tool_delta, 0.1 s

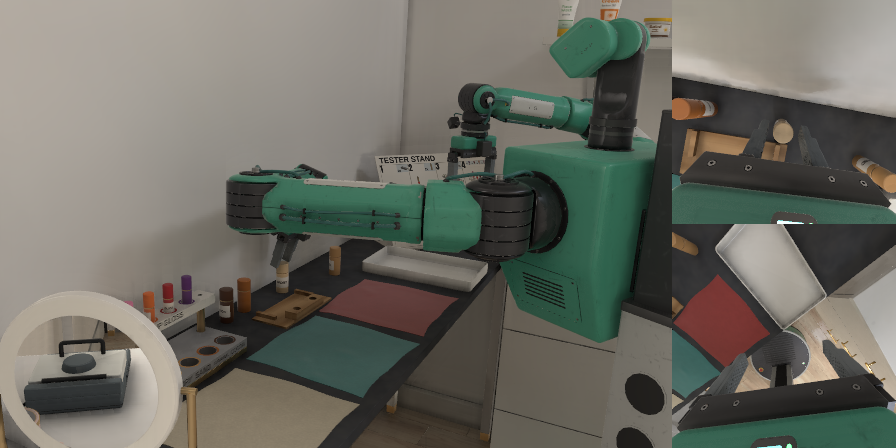R 337 301 1519, 0 100 0, 83 0 56, 110. L -117 484 1457, -30 94 16, 45 0 89, 44. Base. Camera 567, 1 26 97, 100 -3 0

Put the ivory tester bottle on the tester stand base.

R500500500500500500500 L494500515500500500500
